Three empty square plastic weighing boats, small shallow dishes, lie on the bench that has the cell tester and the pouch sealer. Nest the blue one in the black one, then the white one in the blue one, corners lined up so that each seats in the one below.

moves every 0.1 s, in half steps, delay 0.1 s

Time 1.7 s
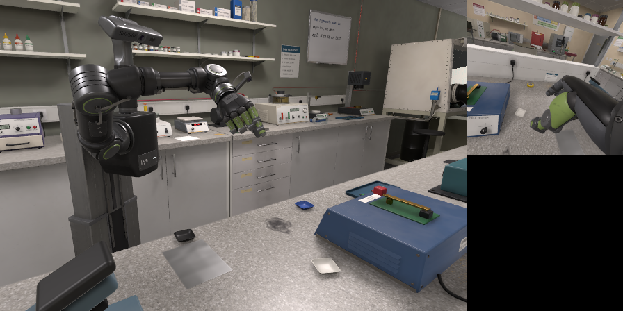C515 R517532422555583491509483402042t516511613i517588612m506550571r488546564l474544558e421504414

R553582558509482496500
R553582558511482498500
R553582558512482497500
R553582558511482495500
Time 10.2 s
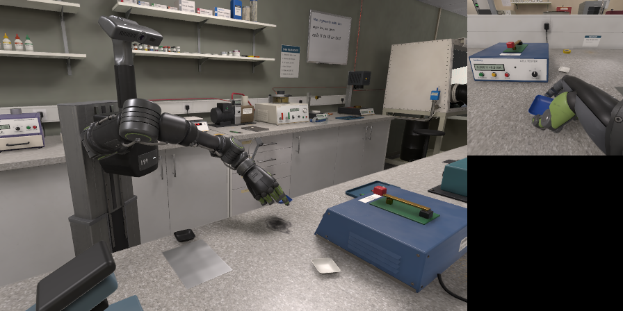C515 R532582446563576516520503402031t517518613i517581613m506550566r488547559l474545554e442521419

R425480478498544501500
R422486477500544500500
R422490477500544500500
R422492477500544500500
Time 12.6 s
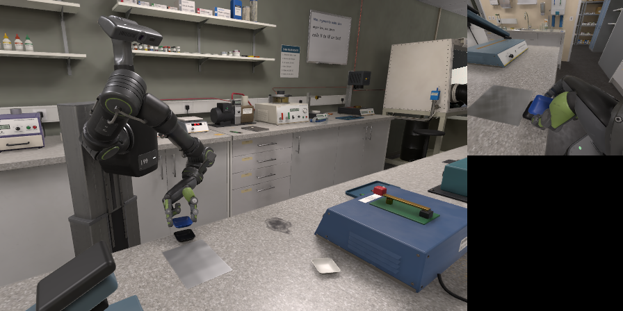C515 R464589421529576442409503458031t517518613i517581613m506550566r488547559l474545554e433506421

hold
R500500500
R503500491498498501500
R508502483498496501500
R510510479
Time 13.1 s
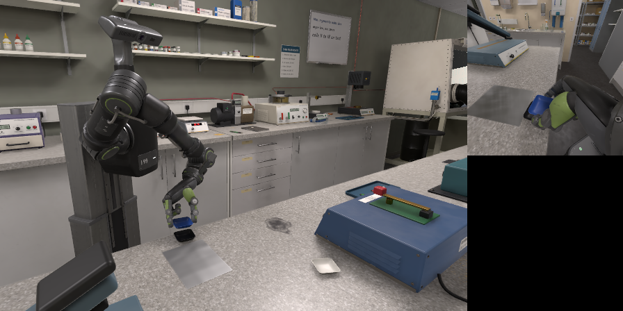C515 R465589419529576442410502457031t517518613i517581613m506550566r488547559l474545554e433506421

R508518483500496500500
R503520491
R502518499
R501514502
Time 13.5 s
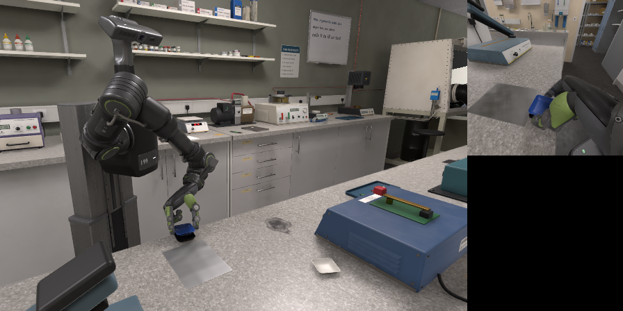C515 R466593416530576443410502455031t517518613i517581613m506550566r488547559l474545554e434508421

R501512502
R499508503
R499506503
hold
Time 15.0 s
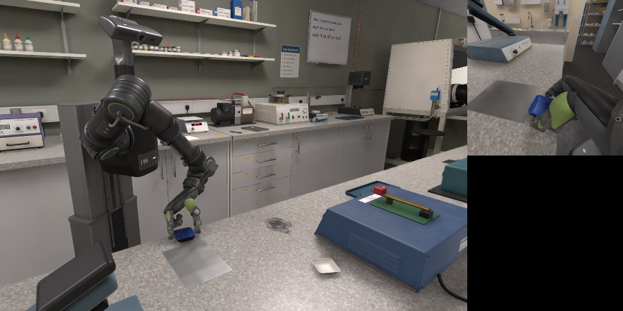C515 R466595416530576443410502455041t517510614i517586612m506550567r488547561l474545555e435509421

R504476502t499498500m500500503r500500503l500499503
R511458498500496500500r500500502
R522448493500490500500
R546440482500476500500m500501501
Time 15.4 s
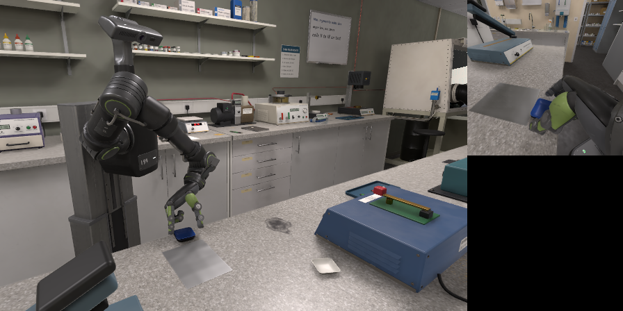C515 R468589416532576444412502453044t516508614i517588612m506549570r488546563l474544558e432506420

R566444473499466498500
R581456466499460498500
R587470461499458498500
R589482460500458500500
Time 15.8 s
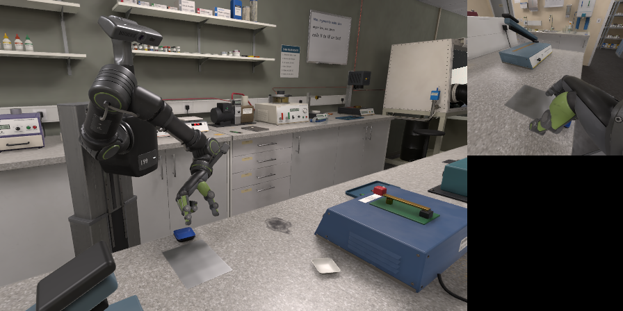C515 R482580410545576453426503433045t516508614i517588612m506550571r488546564l474544558e427503420

R593490460500458500500
R593496460500458500500
R593500460499458498500
R593502460499458498500
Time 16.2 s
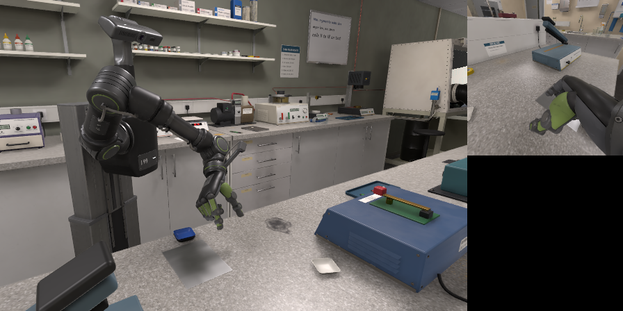C515 R499579403554576465444502417045t516508614i517588612m506550571r488546564l474544558e428504419

R593504460499458498500
R593508460500458500500
R592512461500458500500
R592516461502456499500
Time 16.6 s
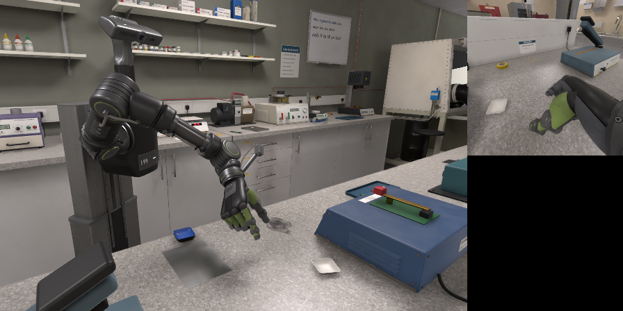C515 R519580394562576483471502404045t516508614i517588612m506550571r488546564l474544558e431509416

R592520461501456497500
R592524458501458497500
R587528461499460498500
R576532469499464498500
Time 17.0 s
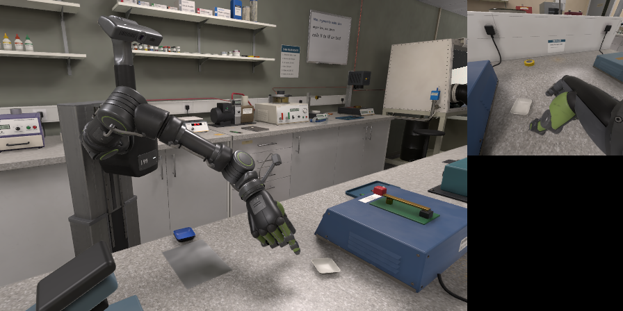C515 R537585386565576501499502400045t516508614i517588612m506550571r488546564l474544558e436518415

R559532477499470498500
R543528486502482499500
R528522491502492499500
R515514497
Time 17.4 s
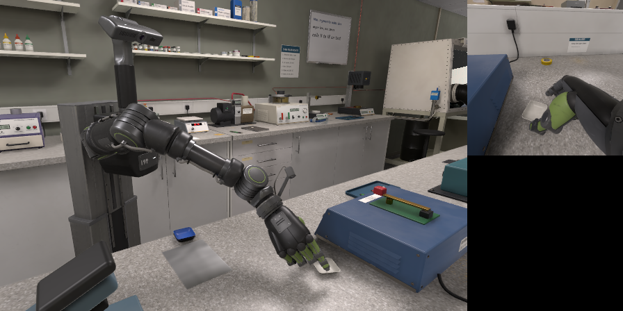C515 R546590383564576510513503401045t516508614i517588612m506550571r488546564l474544558e441527416

hold
hold
hold
R499500503
R502502503
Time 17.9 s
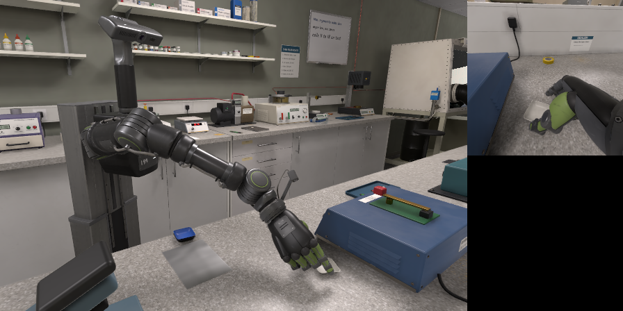C515 R547591382564576510513503401045t516508614i517588612m506550571r488546564l474544558e442528416

R506504506
R506506506
R506506506
R505506504
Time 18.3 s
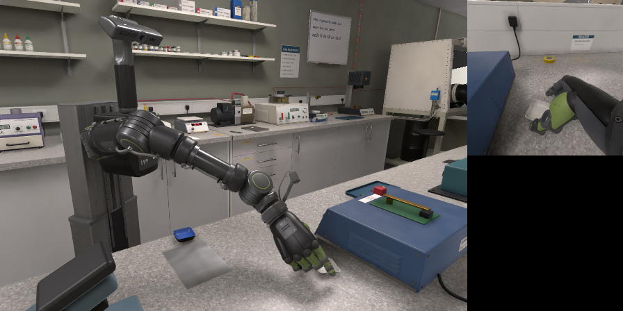C515 R548593383564576510513503401045t516508614i517588612m506550571r488546564l474544558e443530417

R505506504
R503508505
R505508504
R504506502499498498500
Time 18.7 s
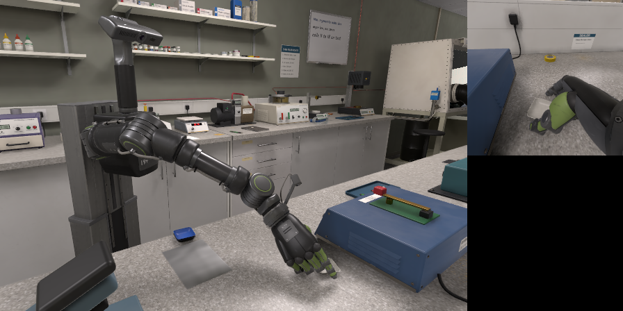C515 R549594383564576510513503401045t516508614i517588612m506550571r488546564l474544558e445531418

R502508503
R499508503
R499508503
R498506501
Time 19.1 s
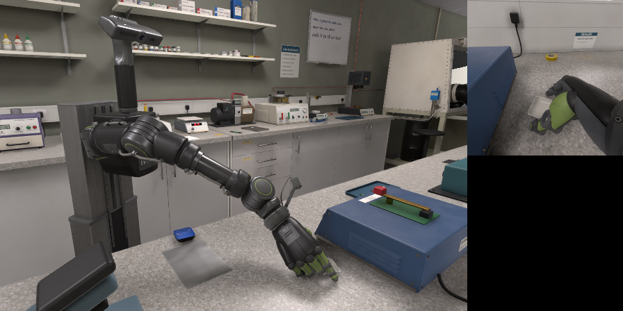C515 R550596383565576511514502401045t516508614i517588612m506550571r488546564l474544558e445533418

R498508501
R499498503t500501500
hold
hold
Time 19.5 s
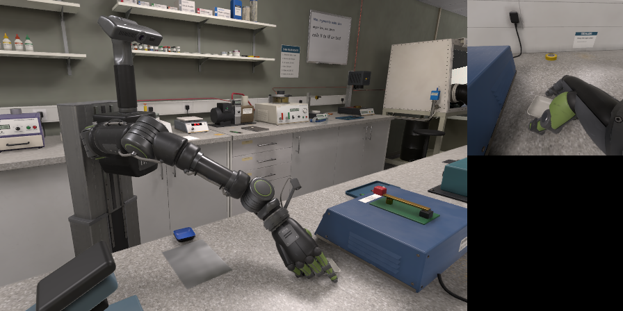C515 R550596383565576511514503401045t517508614i517588612m506550571r488546564l474544558e445533418

hold
Rt499501499
hold
Rt499502500i499495501
Rt499507501i499494501
Rt500512501
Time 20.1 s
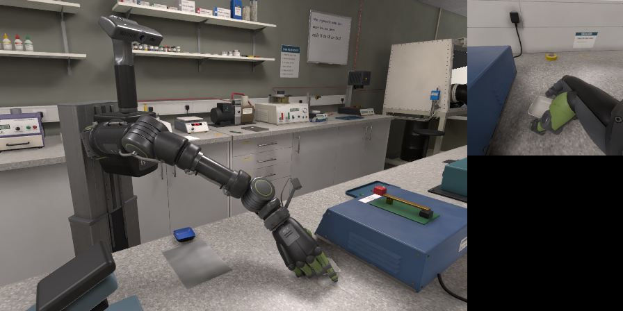C515 R550596383565576511514503401041t517510613i516585613m506550571r488546564l474544558e445533418

R498498501i501496500
Ri501495500
Rt499496499i500498500
Rt499500499i500497500m500500498r500500499l500500499
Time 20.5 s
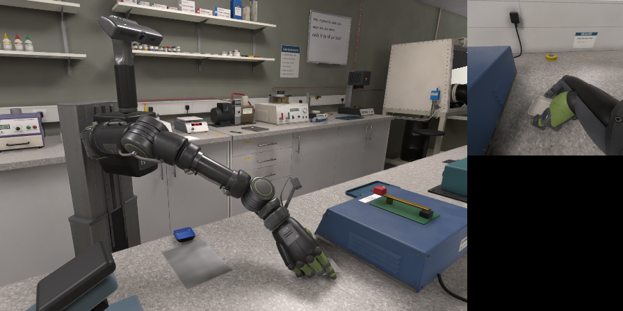C515 R550596383565576511514503401032t517516614i517579613m506550571r488546564l474544558e445533418

Rr500500498l500500498
R499498503498500501500t500507499i500495500m500500497
Ri500495500m500500497r500500498l500500498
Rr500500498
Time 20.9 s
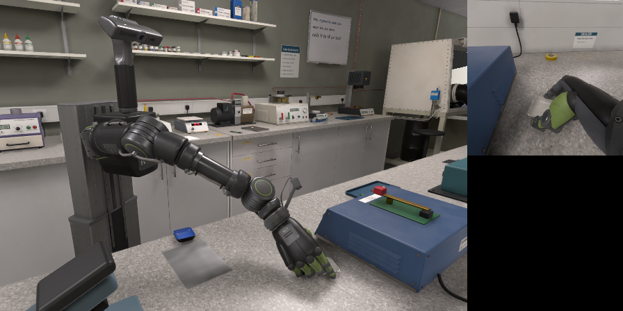C515 R550596383564576511514502401033t517514613i517576613m506550567r488546561l474544555e445533419

Rm500499498r500500498l500500498
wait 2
R498492504
R498482504
R490464507500504500500
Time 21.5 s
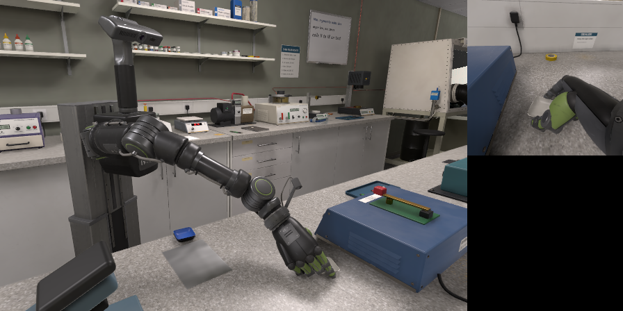C515 R550596383564576511514502401032t517514613i517576613m506550566r488546560l474544554e445532419

R481448510500508500500
R457438522500518500500
R433438533500530500500
R415448542500538500500t502507500i500496500r500501499l500501500
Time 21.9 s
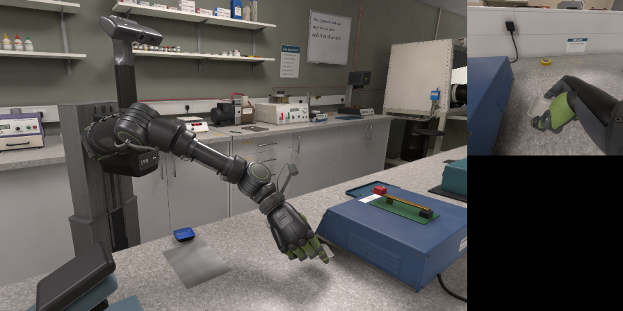C515 R543585386565576503503502400032t516514613i517576613m506550566r488546560l474544554e440521417

R406460546500542500500
R402474548500544500500
R401484549501544502500
R399490550501544502500
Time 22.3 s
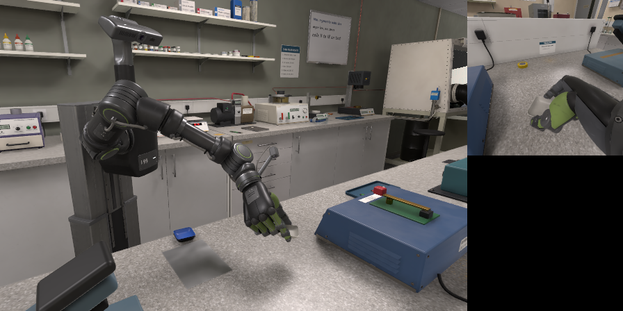C515 R524579394564576485475503403032t518514613i517577613m506550566r488547559l474545554e433510418

R399492550501542502500
R397494551498542501500
R399498550498544501500
R399500550499544503500
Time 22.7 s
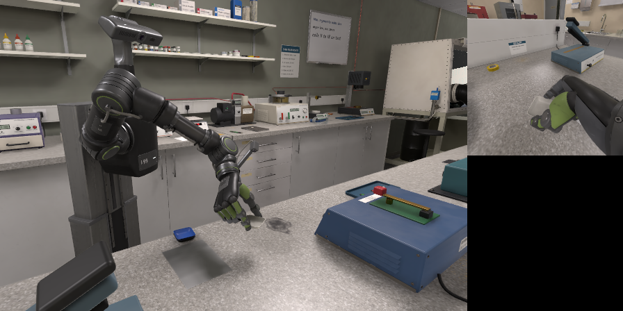C515 R505578403558575468449503414032t518514614i517577613m506550566r488547559l474545554e430504420

R401502549501544502500
R401506549501542502500
R401510549500544500500
R401514549500544500500
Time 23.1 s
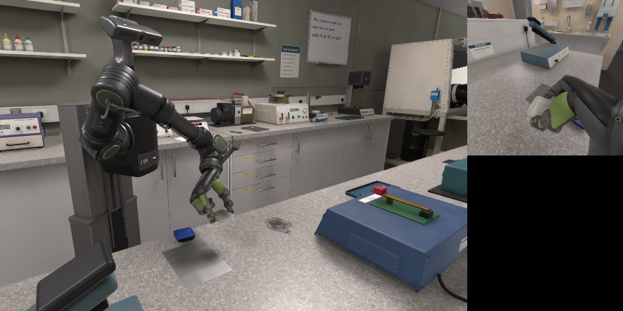C515 R485579411547576454428503431032t518514614i517577613m506550566r488547559l474545554e428502422

R402520548501544502500
R413526543501540502500
R429530538501534502500
R447528528501524502500
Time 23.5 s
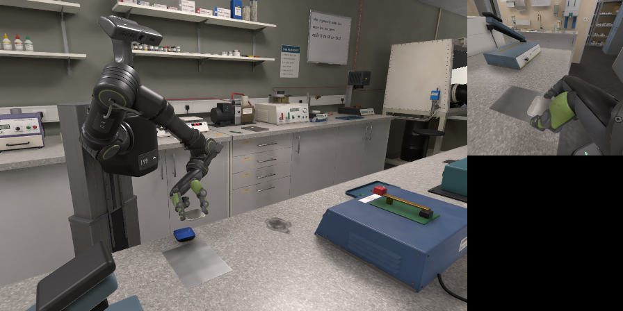C515 R468583418534576444412503452032t518514614i517577613m506550566r488547559l474545554e430502423

R461526521
R477518513
R490508507500502500500
hold
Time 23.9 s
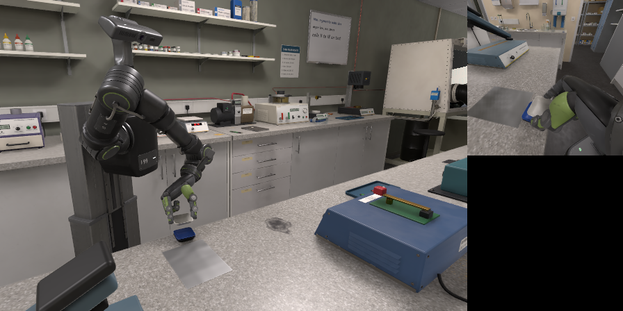C515 R463587421530576443410503457032t518514614i517577613m506550566r488547559l474545554e432504423

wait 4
R501500502
Rt499507500
hold
hold
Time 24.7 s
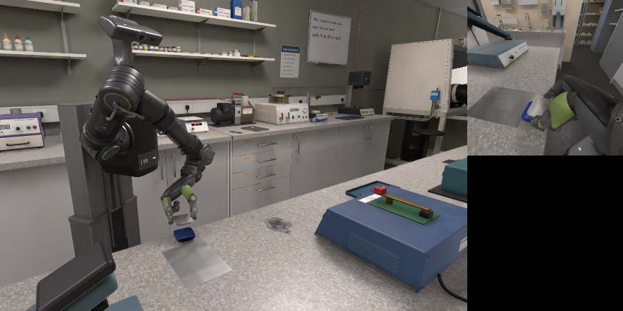C515 R463587421530576442410503457032t517514614i517577613m506550566r488547559l474545554e432504423

R503500491498498501500
R507502481498496501500
R509510477
R509518482500496500500
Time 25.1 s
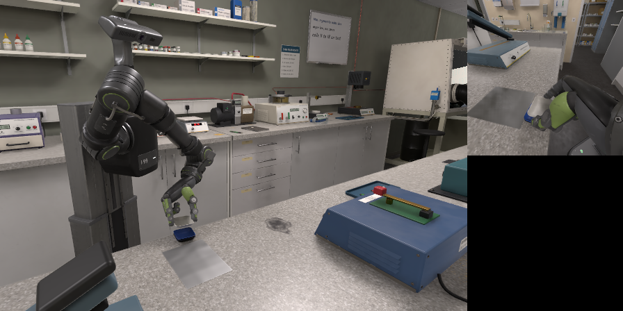C515 R464588418530576442410502455032t516515614i517577613m506550566r488547559l474545554e431504422

R505522489
R502518496
R500514500t502507499
R499512503
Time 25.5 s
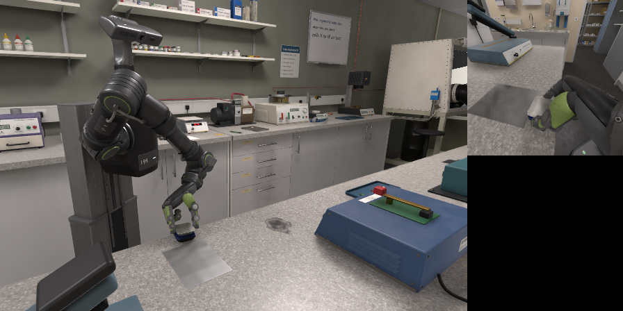C515 R465592416531576443411502454032t517515614i517577613m506550566r488547559l474545554e433506422

R499508503
R499504503
hold
hold
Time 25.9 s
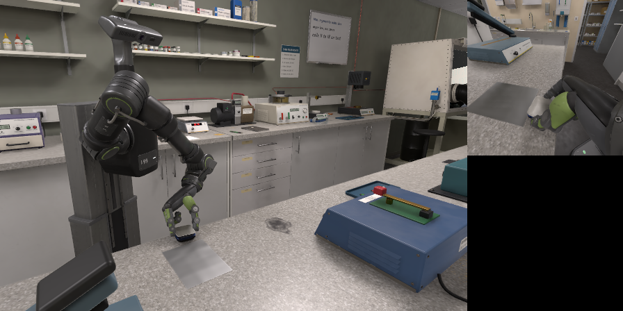C515 R465594416531576443411502454032t518515614i517577613m506550566r488547559l474545554e434507422

R499500503
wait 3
Rt500505500i500497500
R501500502t500501500i500499500
Rt500499500i500501500
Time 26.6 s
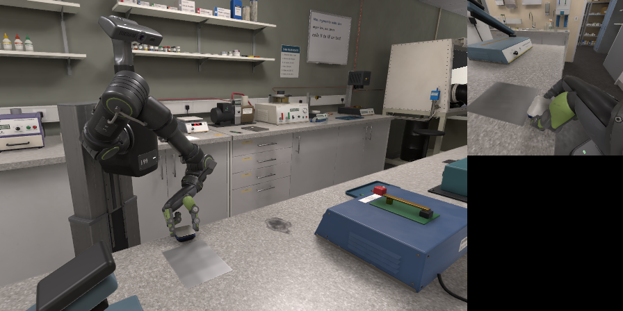C515 R465594416531576443411502454032t518514614i517577613m506550566r488547559l474545554e434507422

Rt500499500i500502500
Rt500498500i500502500
R498500501t500498500i499503500
Rt500494500i499508499m500500501r500500501l500500501
R498496501t499492500i499512499m500500502r500499502l500499502
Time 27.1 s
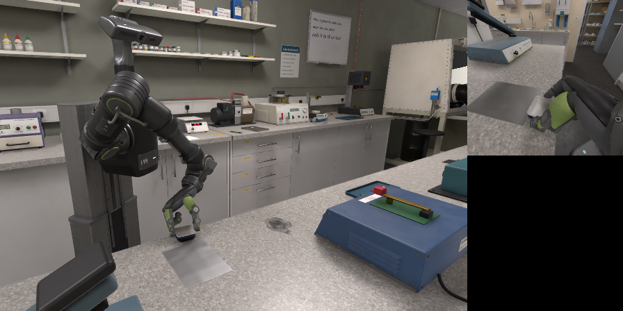C515 R465594416531576443411502454036t517512614i517580613m506550566r488547559l474545554e434507422

R498486504t499495500m500500504r500499503l500499502
R497472507t499500500i500506499r500499503l500499503
R493452514m500501503r500500503
R488432525
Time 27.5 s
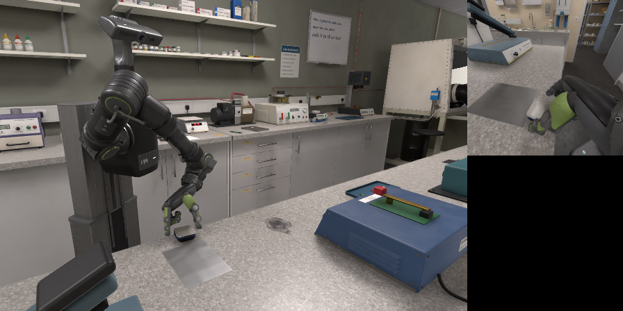C515 R465591417531576443411502454047t517507614i516591611m506549569r488546562l474544557e432504422

R480418539
R474416551
R473424557
R475438553
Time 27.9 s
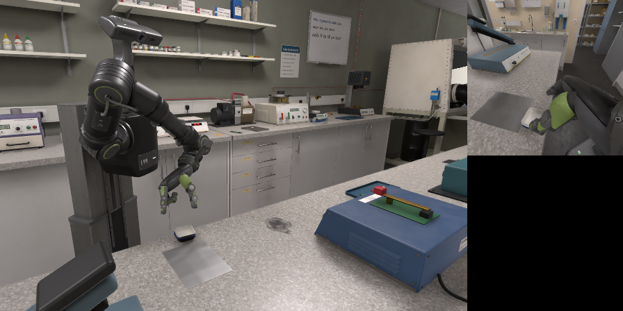C515 R461576424532576443411503454046t516508614i517591612m506550571r488546564l474544558e424498423

R480454542
R485470532
R492484517
hold
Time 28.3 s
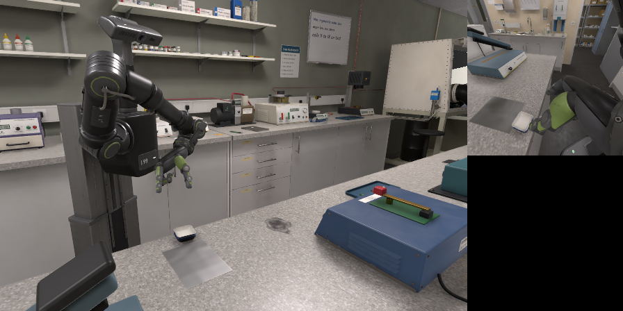C515 R457568431531576443411502454046t516508614i517591612m506550571r488546564l474544558e422495425

hold
hold
hold
hold
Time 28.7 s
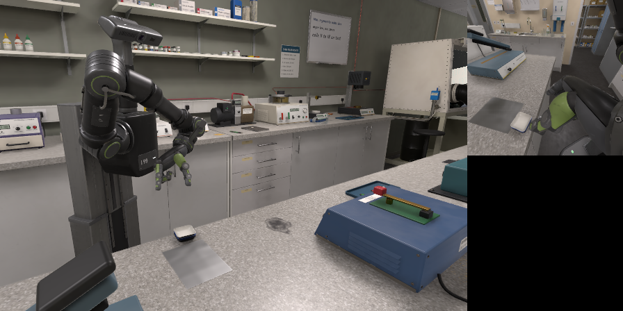C515 R457567432531576443411502454046t516508614i517591612m506550571r488546564l474544558e422495425

hold
hold
hold
hold
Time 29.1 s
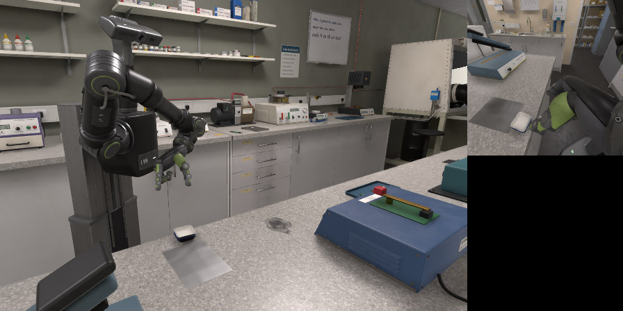C515 R457567432531576443411502454046t516508614i517591612m506550571r488546564l474544558e422495426

hold
hold
hold
hold
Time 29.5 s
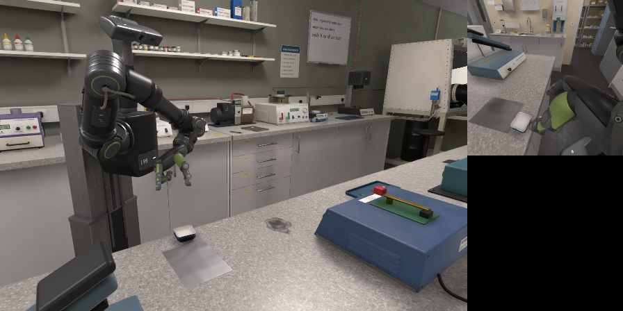C515 R457567432531576443411502454046t516508614i517591612m506550571r488546564l474544558e422495426

done
